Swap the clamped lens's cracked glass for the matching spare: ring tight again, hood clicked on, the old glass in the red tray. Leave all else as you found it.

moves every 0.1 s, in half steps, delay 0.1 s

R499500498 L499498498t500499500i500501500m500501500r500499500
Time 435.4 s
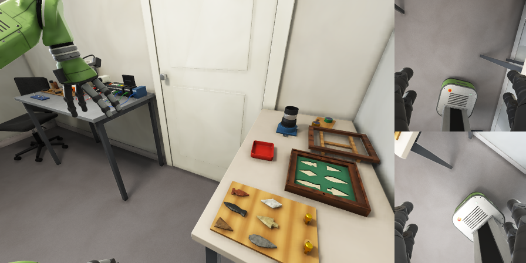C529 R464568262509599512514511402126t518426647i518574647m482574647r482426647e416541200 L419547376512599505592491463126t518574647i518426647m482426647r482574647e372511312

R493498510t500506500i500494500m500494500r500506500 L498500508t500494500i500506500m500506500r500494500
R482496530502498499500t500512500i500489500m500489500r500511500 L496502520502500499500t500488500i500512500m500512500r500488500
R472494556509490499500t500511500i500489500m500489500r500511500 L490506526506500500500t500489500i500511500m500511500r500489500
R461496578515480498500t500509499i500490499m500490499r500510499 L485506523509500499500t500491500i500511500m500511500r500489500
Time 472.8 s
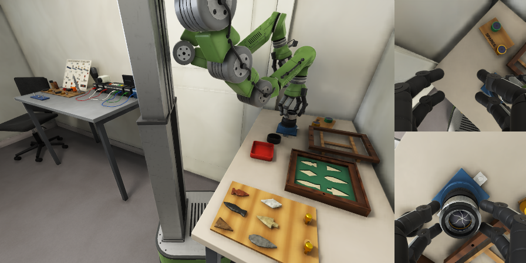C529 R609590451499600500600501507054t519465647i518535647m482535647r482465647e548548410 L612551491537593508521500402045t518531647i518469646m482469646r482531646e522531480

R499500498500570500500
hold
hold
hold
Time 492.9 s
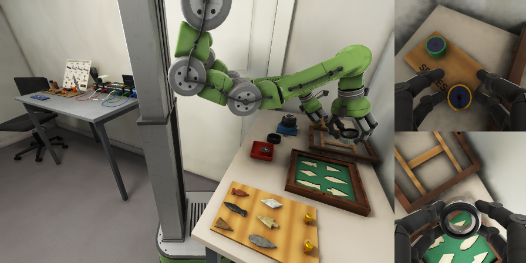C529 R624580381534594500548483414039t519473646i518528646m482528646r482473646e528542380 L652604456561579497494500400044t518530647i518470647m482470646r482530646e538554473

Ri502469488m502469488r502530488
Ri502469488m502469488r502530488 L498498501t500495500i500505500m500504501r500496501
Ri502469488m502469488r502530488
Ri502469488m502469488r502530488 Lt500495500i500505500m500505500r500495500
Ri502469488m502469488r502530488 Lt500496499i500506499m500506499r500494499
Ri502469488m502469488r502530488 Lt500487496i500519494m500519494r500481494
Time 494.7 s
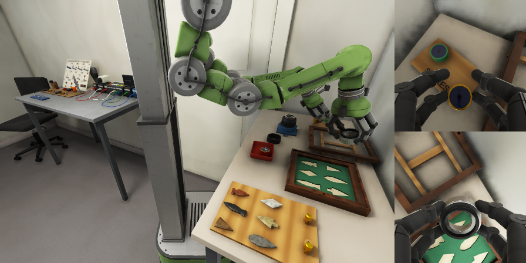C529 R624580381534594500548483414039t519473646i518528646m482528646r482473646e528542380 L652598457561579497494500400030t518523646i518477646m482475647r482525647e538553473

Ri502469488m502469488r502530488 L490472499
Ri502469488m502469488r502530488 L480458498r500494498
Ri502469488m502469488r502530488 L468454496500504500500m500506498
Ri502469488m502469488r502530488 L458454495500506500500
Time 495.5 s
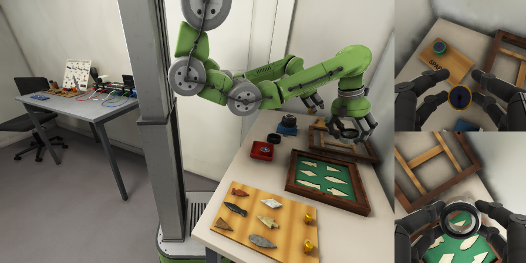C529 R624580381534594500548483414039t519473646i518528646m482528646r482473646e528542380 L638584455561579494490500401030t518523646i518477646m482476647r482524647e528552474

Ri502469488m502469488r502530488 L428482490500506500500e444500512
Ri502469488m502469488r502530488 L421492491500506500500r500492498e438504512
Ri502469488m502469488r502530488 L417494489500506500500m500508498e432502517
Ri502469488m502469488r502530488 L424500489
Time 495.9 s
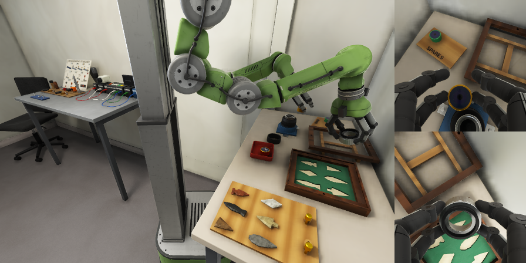C529 R624580381534594500548483414039t519473646i518528646m482528646r482473646e528541380 L623581452561579491485500401030t518523646i518477646m482476647r482524647e515553476

Ri502469488m502469488r502530488 L440508492499502502500
Ri502469488m502469488r502530488 L460514494r500491498
Ri502469488m502469488r502530488 L480518498
Ri502469488m502469488r502530488 L492516500m500509498
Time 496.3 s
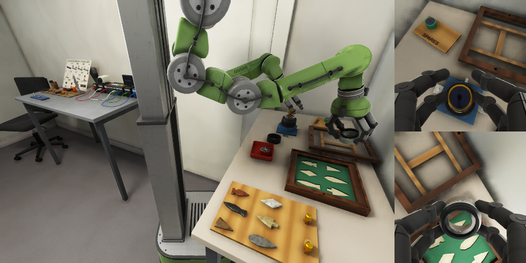C529 R624580381534594500548483414039t519473646i518528646m482528646r482473646e528540380 L612583451560579490484500401030t518523646i518477646m482476647r482524647e504553479

Ri502469488m502469488r502530488 Lr500491498
Ri502469488m502469488r502530488
Ri502469488m502469488r502530488 Lr500490498
Ri502469488m502469488r502530488 Lm500510498
Ri502469488m502469488r502530488 L498502499
Ri502469488m502469488r502530488 L498508499
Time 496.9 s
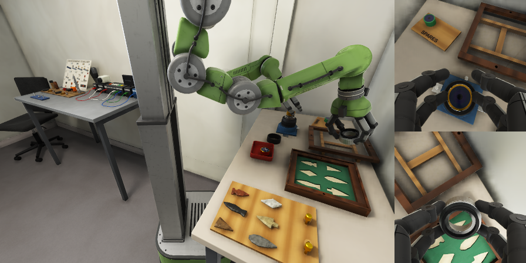C529 R624580381534594500548483414039t519473646i518528646m482528646r482473646e528540380 L612584451560579490484500401030t518523646i518477646m482476647r482524647e503553480

Ri502469488m502469488r502530488 L498510499r500489497
Ri503469488m503469488r503530488 L498508499
Ri503469488m503469488r503530488 L498506499
Ri503469488m503469488r503530488 L498508501m500511497
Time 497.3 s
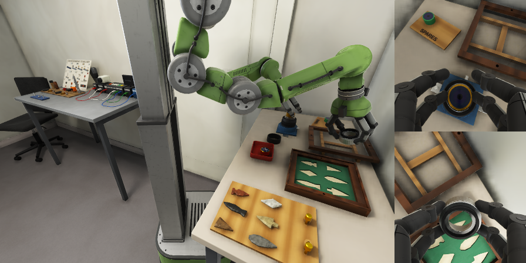C529 R624580381534594500548483414039t519473646i518528646m482528646r482473646e528540380 L612586450560579490484500401030t518523646i518477646m482476647r482524647e503554480

Ri503469488m503469488r503530488 L498506501
Ri503469488m503469488r503530488 L498504501r500489496
Ri503469488m503469488r503530488 L498502499r500488496
Ri503469488m503469488r503530488
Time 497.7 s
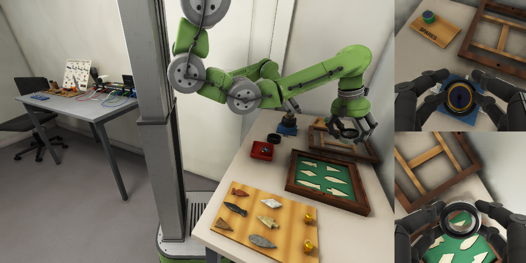C529 R624580381534594500548483414039t519473646i518528646m482528646r482473646e528540380 L612587451560579490484500401030t518523646i518477646m482476647r482524647e503554480

Ri503469488m503469488r503530488
Ri503469488m503469488r503530488 Lm500512496
Ri503469488m503469488r503530488
Ri503469488m503469488r503530488 Lt500506500i500494500m500506497r500495497
Ri503469488m503469488r503530488 Lt500508500i500492500m500502497r500498497
Ri503469488m503469488r503530488 Lm500501498r500499498
Ri503469488m503469488r503530488 L498498501m500500499r500500499
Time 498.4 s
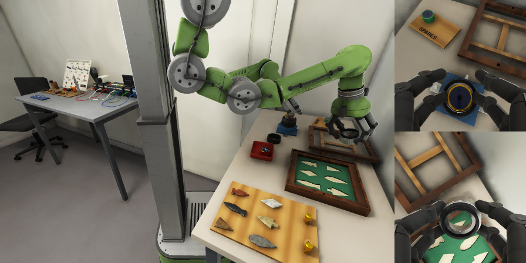C529 R624580381534594500548483414039t519473646i518528646m482528646r482473646e528540380 L612588450560579490484500401042t518529646i518471646m482475645r482525645e503554480

Ri503469488m503469488r503530488 Lm500499500r500501500
Ri503469488m503469488r503530488 Lm500499500r500501500
Ri503469488m503469488r503530488 Lm500498500r500502500
Ri503469488m503469488r503530488 L498498499m500496501r500503501
Ri503469488m503469488r503530488 Lm500496501r500504501
Ri503469488m503469488r503530488 Lm500497501r500503501
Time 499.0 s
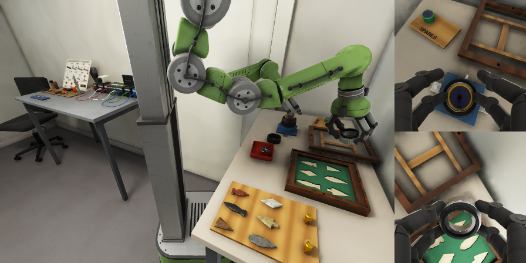C529 R624580381534594500548483414039t519473646i518528646m482528646r482473646e528540380 L612588451560579490484500401045t518531646i518469646m482472646r482528646e503554480

Ri503469488m503469488r503530488 Lm500498501r500502501
Ri503469488m503469488r503530488
Ri503469488m503469488r503530488
Ri503469488m503469488r503530488
Ri503469488m503469488r503530488
Ri503469488m503469488r503530488
R496498511i503469488m503469488r503530488 L498490501
R491498529499498502500i503469488m503469488r503530488 L498476501
R487498555497492503500i503469488m503469488r503530488 L498464506500498500500
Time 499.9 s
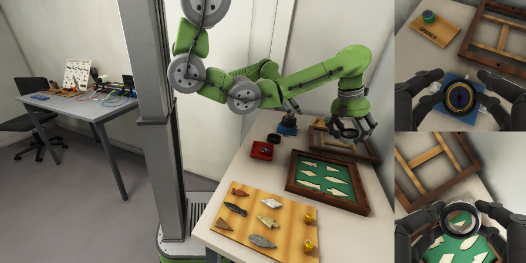C529 R624580382534594500548483414039t519473646i518528646m482528646r482473646e528540381 L612586451560579490484500401045t518531646i518469646m482469647r482531647e503554480

R482498578495482509500i503469488m503469488r503530488 L500456515499496502500
R479498594494474513500i503469488m503469488r503530488 L499452531498492506500
R480496599491470516500i503469488m503469488r503530488 L500450548499488510500
R480498599493470517500i503469488m503469488r503530488 L498450566500482515500
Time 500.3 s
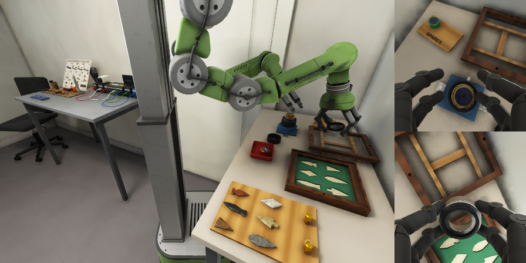C529 R621580396528596501558483420039t519473646i518528646m482528646r482473646e529539384 L612579454559580491487499401045t518531646i518469646m482469647r482531647e504552479

R481498597493470517500i503469488m503469488r503530488 L500444582499476518500
R481498597495468517500i503469488m503469488r503530488 L499438592500472521500
R481496597497468516500i503469488m503469488r503530488 L500434596500472521500
R479498596497468516500i503469488m503469488r503530488 L498436594502472521500
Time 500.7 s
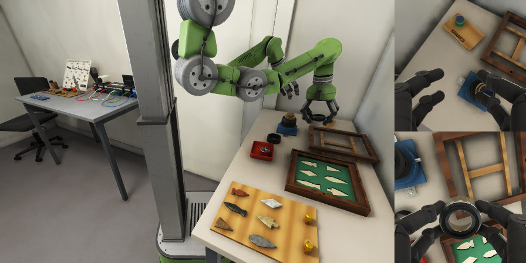C529 R617580416517599500576487436039t519473646i518528646m482528646r482473646e535534391 L612568470550587499502497400045t518531646i518469646m482469647r482531647e511547478

R479498596497468516500i503469488m503469488r503530488 L499440592502472520500
R479498596499468516500i503469488m503469488r503530488 L497448577502478513500
R479498594500470515500i503469488m503469488r503530488 L498462556502488507500
R481500582501478511500i503469488m503469488r503530488 L496476532503494505500
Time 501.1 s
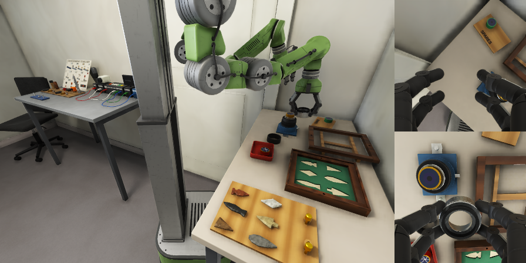C529 R612580439504600500590497458039t519473646i518528646m482528646r482473646e543527403 L611555490538592507521499402045t518531646i518469646m482469647r482531647e522537480

R484506564502488507500i503469488m503469488r503530488 L498488514
R490516541501494502500i503469488m503469488r503530488 L498496501
R494526519i503469488m503469488r503530488
R496528505i503469488m503469488r503530488
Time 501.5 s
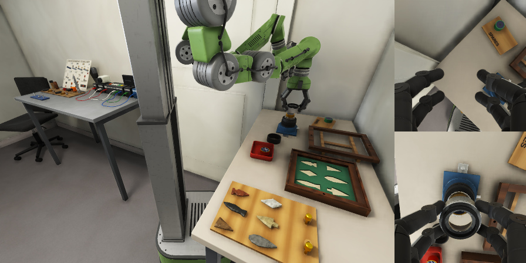C529 R609583451499600499594500466039t519473646i518528646m482528646r482473646e545526409 L611553493536593508523500403045t518531646i518469646m482469647r482531647e523535480

R498526499i503469488m503469488r503530488
R497520497i503469488m503469488r503530488
Ri503469488m503469488r503530488
Ri503469488m503469488r503530488
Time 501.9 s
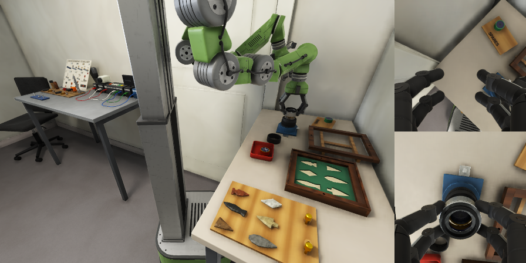C529 R609587451500600500594500466039t519473646i518528646m482528646r482473646e545528409 L611553493536593508523500403045t518531646i518469646m482469647r482531647e523535480

R498498499i503469488m503469488r503530488
Ri503469488m503469488r503530488
Ri503469488m503469488r503530488
Ri503469488m503469488r503530488
R499496496i503469488m503469488r503530488 L497498495
Ri503469488m503469488r503530488
R497498497i503469488m503469488r503530488
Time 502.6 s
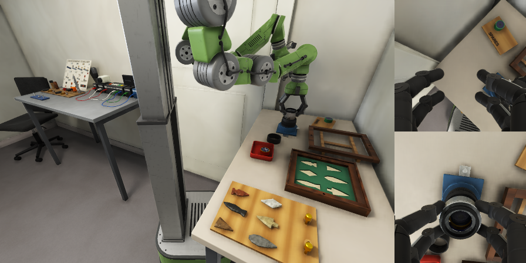C529 R609588451500600500594500466039t519473646i518528646m482528646r482473646e545528408 L611553493536593508523500403045t518531646i518469646m482469647r482531647e523535480

Ri503469488m503469488r503530488
Ri503469488m503469488r503530488
Rt499516495i502476492m502476492r502523492
R501498498t500505499i501492498m501492498r501508498
R501500498t500501500i500499500m500499500r500501500
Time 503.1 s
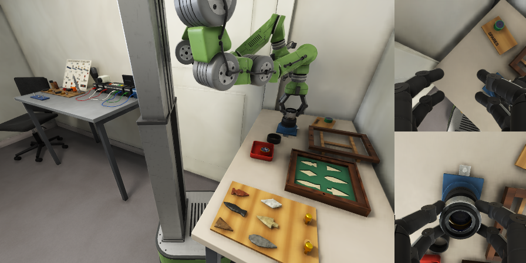C529 R609588451500600500594500466040t519472646i518528646m482528646r482472646e545528408 L611553492536593508523500403045t518531646i518469646m482469647r482531647e523535480

R499504498t500501500i500499500m500499500r500501500
R497506497
R499506498t499504499i500494499m500494499r500505499
R499506498t499509498i500486497m500486497r500513497
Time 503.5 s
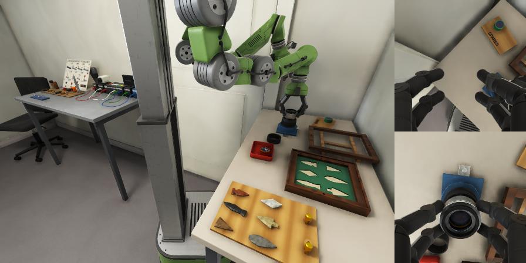C529 R609589451499600500594500466043t519471646i518530647m482529646r482471646e545529408 L611553492536593508523500403045t518531646i518469646m482469647r482531647e523535480

R498506499t499514496i500479494m500479494r500520494
R498506499500508500500i500481494m500481494r500519495
R497502497500546500500t500511497i500484496m500484496r500516496
R497502497500588500500t500509498i500488497m500487497r500513497
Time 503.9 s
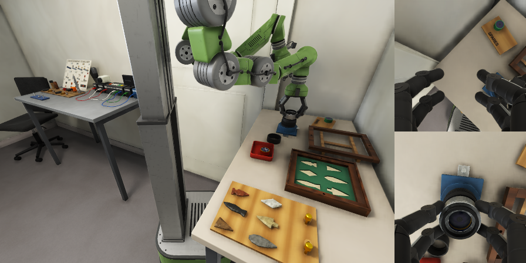C529 R609590451500600500592500461040t519472646i518528646m482528646r482472646e545529408 L611553492536593508523500403045t518531646i518469646m482469647r482531647e523535480

R498502499500612500500t500508498i500489497m500489497r500511497
R496502499500618500500t499507499i500490498m500490498r500510498
R497502497500618500500i500490498m500490498
R499502498500620500500
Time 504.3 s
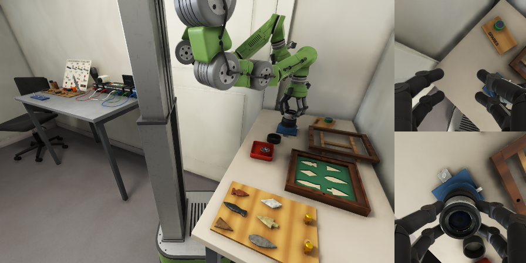C529 R609590451500600500539500408041t519472646i518528646m482528646r482472646e545532408 L611553492536593508523500403045t518531646i518469646m482469647r482531647e523535480

R499502498500618500500m500490498
R496502499500618500500t500506498i500491498m500491498r500509498
R499504498500618500500i500492498m500492498r500508498
R499504498500618500500t500505499i500493499r500507499
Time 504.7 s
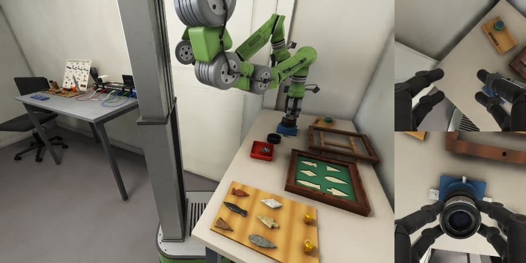C529 R609590451500600501458501409041t519472646i518529646m482529646r482472646e545536408 L611553492536593508523500403045t518531646i518469646m482469647r482531647e523535480

R499502498500618500500t500507499i500490498m500490498r500509498
R497502497500618500500t500510498i500485497m500485497r500514497
R499502498499618502500i500485496m500485496
R499502498499618502500t499509498i500487497m500487497r500513497
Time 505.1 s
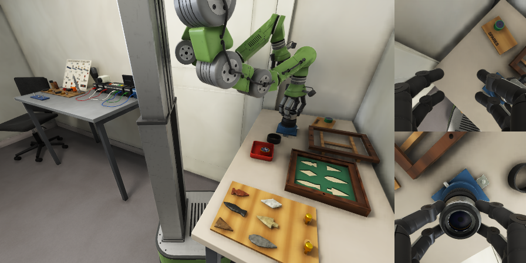C529 R609590451501600501402501479040t519472646i518528646m482528646r482472646e545539408 L611553492536593508523500403045t518531646i518469646m482469647r482531647e523535480

R499502498500620500500t499507498i500490498m500490498r500510498
R497502497498620499500t499505498i500492498m500492498r500508498
R496502499500618500500t500504499i500493499m500493499r500506499
R499504498500618500500t500505499m500492499r500507499
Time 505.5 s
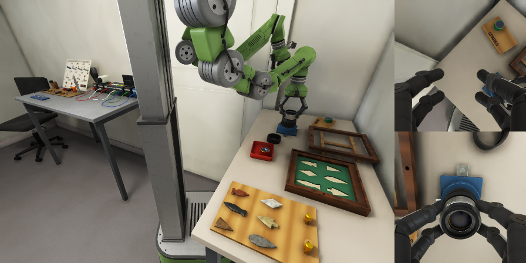C529 R609590451501600500414501550041t519471646i518528646m482529646r482471646e546541409 L611553492536593508523500403045t518531646i518469646m482469647r482531647e523535480

R499502498500618500500t500509498i500488497m500488497r500512497
R499502498499618502500t500512497i500484496m500484496r500516496
R499504498500618500500t500511497
R497502497500618500500t499510498i500486497m500486497r500514497
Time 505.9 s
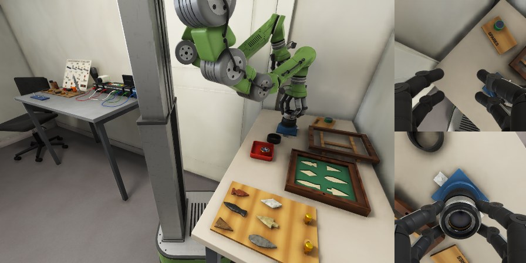C529 R609590451500600499489501599040t519472646i518528646m482528646r482472646e546543409 L611553492536593508523500403045t518531646i518469646m482469647r482531647e523535480

R497502497500618500500t499508498i500488497m500488497r500512497
R499504498500618500500i500489498m500489498r500511498
R499502498500618500500t500507499i500490498m500490498r500509498
R497502497500618500500t500506499i499491498m499491498
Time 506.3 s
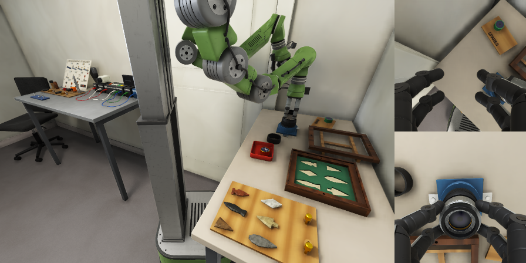C529 R609590451500600499566500575041t519472646i518528646m482528646r482472646e547544410 L611553492536593508523500403045t518531646i518469646m482469647r482531647e523535480

R497504497500618500500
R498504499500614500500i499492498m499491498r499508498
R496502499500592500500t499505499m499492499
R497502497500568500500i499493499m499493499r499508499
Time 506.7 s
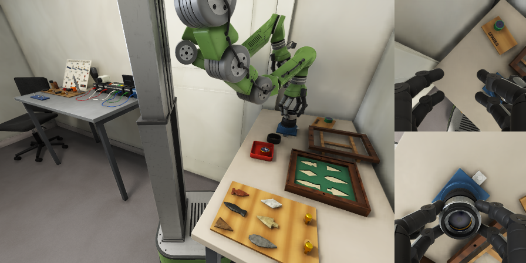C529 R609590451500600500599500515041t519472646i518528646m482528646r482471646e547545410 L611553492536593508523500403045t518531646i518469646m482469647r482531647e523535480

R499504498500556500500t500506498i499492498m499491498r499509498
R499504498500552500500t500507498i499491498
R496502499500540500500m499490498r499510498e500510500
R496502499500522500500t500510498i499487497m499486497r499514497
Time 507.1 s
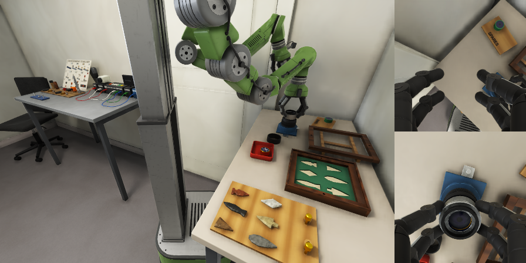C529 R609590451500600500597500476041t519472646i518528646m482528646r482471646e547546410 L611553492536593508523500403045t518531646i518469646m482469647r482531647e523535480

Rt500511497i499484496m499484496r499516496
Rm499484496r499516496
Rt499510498i499486497m499486497r499514497
Rt500505499i500493499m500493499r500507499
R498502499500498500500t500499500i500499500m500499500r500500501
R499502498500494500500i500501500m500501500r500499500
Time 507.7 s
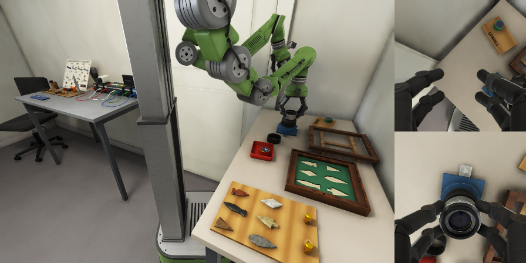C529 R609590451500600500595500470041t519472646i518529646m482529646r482471646e547547410 L611553492536593508523500403045t518531646i518469646m482469647r482531647e523536480

R498502499500488500500t500499500i500501500m500501500r500499500
R496502499500462500500t500498500i500502500m500502500r500498500
R496500499500422500500t500497500i500503500m500503500r500498500
R496500499500394500500t499495500i500505500m500506500r500495500
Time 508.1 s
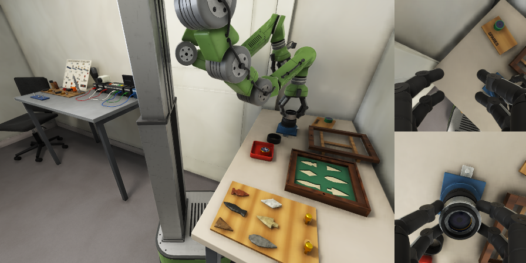C529 R609590451500600500599500488046t520469646i518531646m482531646r482469647e547547410 L611553492536593508523500403045t518531646i518469646m482469647r482531647e523536480

R498498499502386501500i500504500r500496500
R499498498502384501500m500503500
R499498498500384500500i500501500r500499500
R499498498500384500500
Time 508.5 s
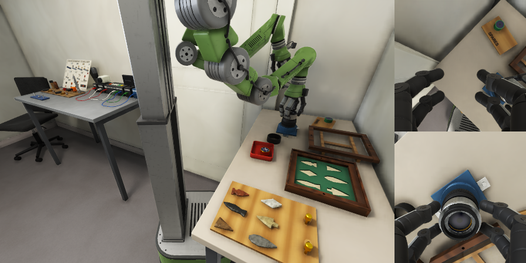C529 R609591451499600500583500555054t519465646i518535646m482535646r482465646e547546410 L611553492536593508523500403045t518531646i518469646m482469647r482531647e523536480

R498498499500384500500
R497498497500384500500
R496498499500382500500
R499498498500384500500
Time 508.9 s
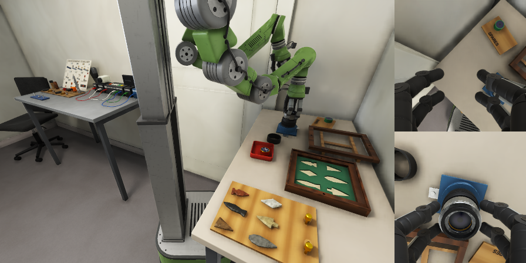C529 R609590451500600499505501600054t519465646i518535646m482535646r482465646e546544409 L611553492536593508523500403045t518531646i518469646m482469647r482531647e523536480

R499498498500384500500
R499498498500384500500e498498499
R496498499500384500500
R496498499500384500500
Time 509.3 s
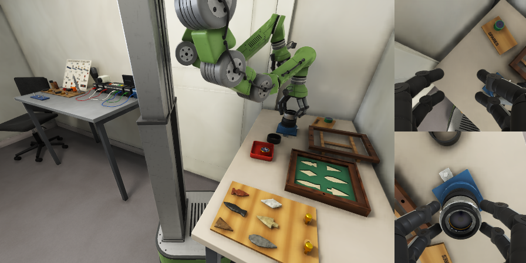C529 R609590451500600499438501578054t519465646i518535646m482535646r482465646e546543409 L611553492536593508523500403045t518531646i518469646m482469647r482531647e523536480

R498496499502384501500
R499498498502384501500
R499498498500384500500
R499498498501384498500
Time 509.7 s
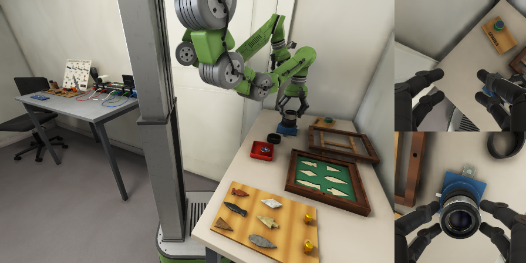C529 R609590451500600500400500508054t519465646i518535646m482535646r482465646e546542409 L611553492536593508523500403045t518531646i518469646m482469647r482531647e524536480

R498498499501384498500
R497498497500384500500
R496498499500384500500
R499498498500384500500
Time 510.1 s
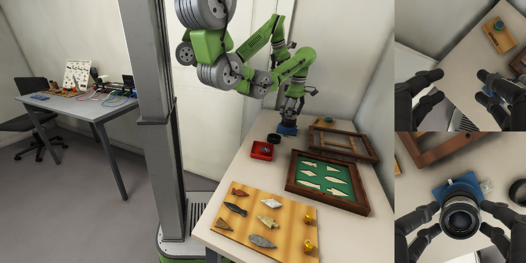C529 R609590451500600500427500432054t519465646i518535646m482535646r482465646e545540409 L611553492536593508523500403045t518531646i518469646m482469647r482531647e523536480

R499498498500384500500
R499496498502384501500
R499498498502384501500
R499498498500384500500
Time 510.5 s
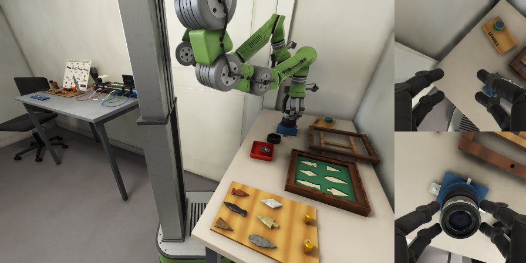C529 R609590451500600500501500400054t519465646i518535646m482535646r482465646e545537408 L611553492536593508523500403045t518531646i518469646m482469647r482531647e524536480

R498498499500384500500
R496498499500384500500
R496498499502384501500
R496498499502408501500
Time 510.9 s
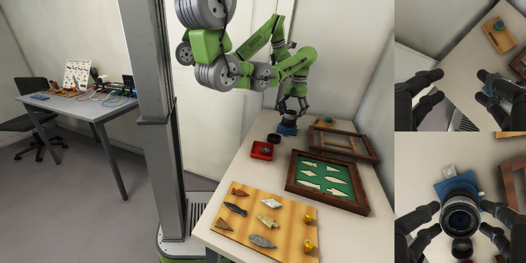C529 R609590451499600500574500433054t519465646i518535646m482535646r482465646e545533409 L611553492536593508523500403045t518531646i518469646m482469647r482531647e523536480

R499498498501452498500
hold
R499500498500500500500
hold
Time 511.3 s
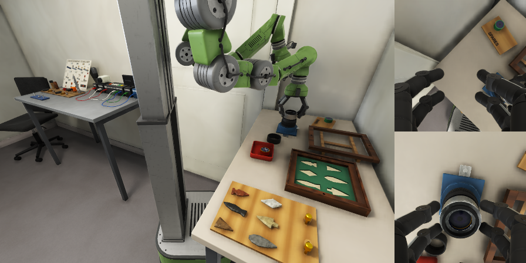C529 R609590451500600500595500469054t519465646i518535646m482535646r482465646e545532408 L611553492536593508523500403045t518531646i518469646m482469647r482531647e524536480

hold
Rt500504500i500495500m500495500r500505500
hold
Rt500504500i500495500m500495500r500505500
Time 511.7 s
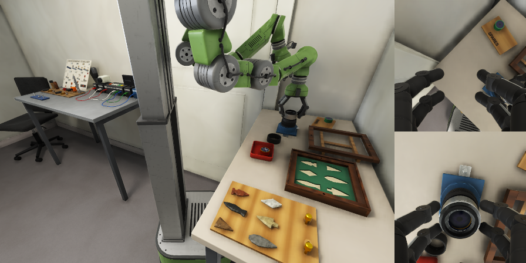C529 R609590451499600500595501468050t519467646i518533646m482533646r482467647e545532408 L611553492536593508523500403045t518531646i518469646m482469647r482531647e524536480

R496498499500508500500t500501500i500499500m500499500r500502500
R496498499500546500500t500511498i500484496m500484496r500516496
R498498499500588500500t500524492i500466487m500466487r500534487
R499498498500612500500t500532486i500454477m500454477r500545477
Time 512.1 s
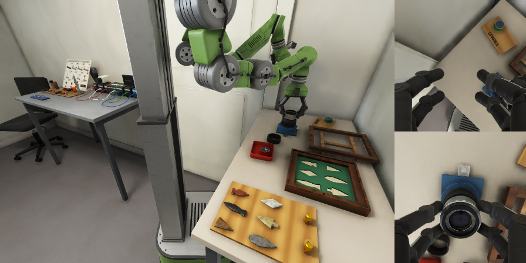C529 R609590451499600500586501449041t519472646i518529646m482529646r482472646e545533408 L611553492536593508523500403045t518531646i518469646m482469647r482531647e523536480

R499498498500616500500t500526490i500462483m500462483r500538483
R498498499501618498500t499519494i500470489m500471489r500530489
R498496499501618498500t499514496i500477493m500478493r500523493
R498498499500618500500t499511497i500481495m500482495r500518495
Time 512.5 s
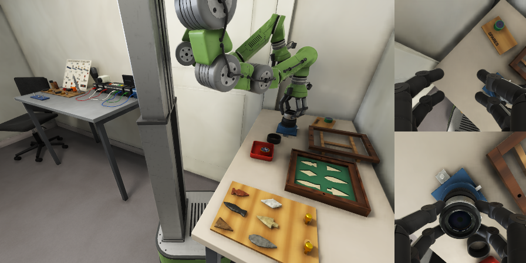C529 R609590451500600501521501402039t519473646i518528646m482527646r482473646e545537408 L611553492536593508523500403045t518531646i518469646m482469647r482531647e523536480

R499498498500618500500t499509498i500484496m500485496r500515496
R499498498500618500500t499508498i500487496m500487496r500513496
R498498499498618499500t499507498i500488497m500489497r500512497
R498498499500618500500i500489497m500490497r500512497
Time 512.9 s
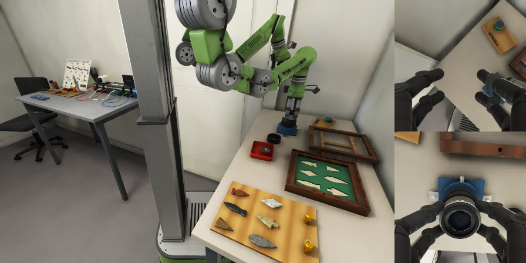C529 R609590451500600501450501413040t519472646i518528646m482528646r482472646e545539408 L611553492536593508523500403045t518531646i518469646m482469647r482531647e523536480

R499498498500618500500i500488497m500488497r500513497 L499498498
R499498498500618500500t500509498i500485496m500486496r500515496
R499498498500616500500t500511497i500484495m500484495r500517495
R499498498500616500500
